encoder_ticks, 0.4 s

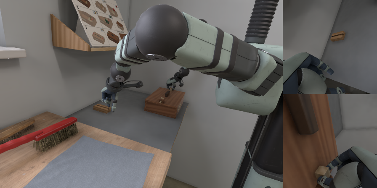R joints 132 30 -32 115 -9 33 -52, 408 -521 907, -7 -50 -86, 100 -2 -7, 6, tips 13 26 104, 13 52 105, 6 37 53, -8 36 47. L joints 111 49 59 109 37 6 -67, 526 166 971, 1 0 -100, -82 58 -1, 20, tips 13 -17 104, 13 -62 105, 5 -36 62, -8 -34 56. Torso joints 774. Base. Camera 192 710 1259, 33 -89 -32, -92 -38 10
3553,2387,1688,3359,1944,2420,1460,6,13,26,104,13,52,105,6,37,53,-8,36,47,3316,2606,2721,3285,2473,2118,1282,20,13,-17,104,13,-62,105,5,-36,62,-8,-34,56,774,0,0,2048

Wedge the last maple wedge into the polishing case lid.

3553,2403,1675,3342,1927,2411,1450,0,17,57,89,20,19,86,6,38,53,-8,36,47,3316,2606,2721,3285,2473,2118,1282,20,13,-17,105,12,-63,105,5,-37,62,-8,-34,56,774,0,0,2048
